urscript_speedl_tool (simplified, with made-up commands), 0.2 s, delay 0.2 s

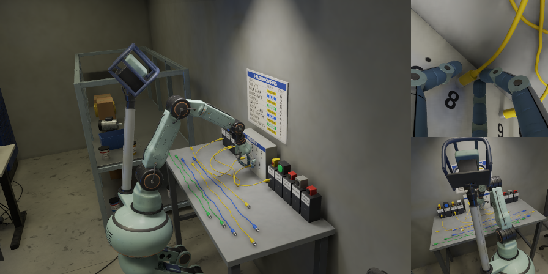R 181 871 1749, 25 96 11, -60 6 80, 20, tips 0 -34 146, 8 5 146, -8 5 147. Base. Camera 937, -3 37 93, 100 7 0

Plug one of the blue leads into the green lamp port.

speedl(in_tool([0.068, -0.043, -0.146, 0.11, 0.02, 0.40]), a=5)
rq_move(219)
set_thumb([0.000, 0.000, 0.000])
set_index([0.000, 0.000, 0.000])
set_middle([0.000, 0.000, 0.000])
set_base([0.000, 0.000, 0.00])
